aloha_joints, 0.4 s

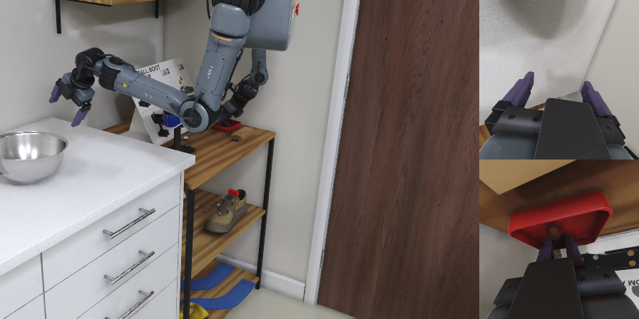R joints 25 74 -121 72 37 -19 -57, 208 -675 26, 54 -30 -79, 48 88 0, 27. L joints 9 -8 -14 98 1 -75 83, 574 61 243, 52 -22 -83, 78 -27 56, 94. Torso joints 610. Base. Camera -171 1634 787, 11 -92 -37, -99 -15 7
[0.165, -0.143, -0.244, 1.706, 0.010, -1.311, 1.447, 1.00, 0.429, 1.287, -2.115, 1.253, 0.638, -0.337, -0.995, 0.29, 0.610, 0.000, 0.000, 0.000]

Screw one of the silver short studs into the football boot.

[0.165, -0.144, -0.244, 1.705, 0.010, -1.310, 1.447, 1.00, 0.469, 1.373, -2.110, 1.359, 0.618, -0.317, -1.064, 0.39, 0.610, 0.000, 0.000, 0.000]
